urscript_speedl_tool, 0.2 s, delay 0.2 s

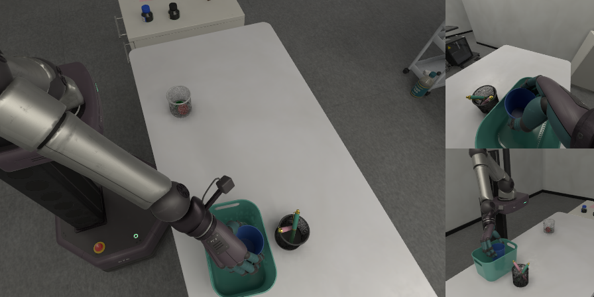R 74 712 158, 49 83 26, 48 0 -88, 61, tips 15 8 124, 21 83 125, 4 86 125, -12 82 121, -28 81 110. Camera 1574, 1 87 50, 100 -2 0

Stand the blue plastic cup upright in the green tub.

speedl(in_tool([-0.025, -0.002, 0.039, 0.00, 0.00, 0.00]), a=5)
rq_move(132)
set_thumb([0.000, 0.000, 0.000])
set_index([0.000, 0.000, 0.000])
set_middle([0.000, 0.000, 0.000])
set_ring([0.000, 0.000, 0.000])
set_little([0.000, 0.000, 0.000])
